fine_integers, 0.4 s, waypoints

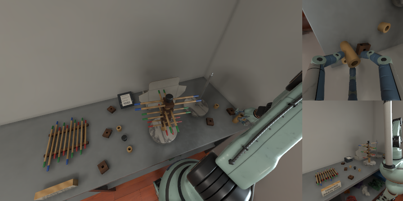R 187 -572 84, 37 -28 -89, 71 -53 46, 47, tips 0 -32 147, 27 16 147, -27 16 146. Base. Head -22 50. Camera 39 181 766, 59 -24 -77, -38 -93 0
18743,-57186,8436,24146,12051,2912,4716,0,-3156,14662,2746,1552,14691,-2730,1601,14636,0,0,0,-3860,8780

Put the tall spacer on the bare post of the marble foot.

18714,-57113,7612,24140,12057,2904,4725,0,-3121,14655,2685,1559,14681,-2734,1615,14630,-6,7,0,-3855,8780
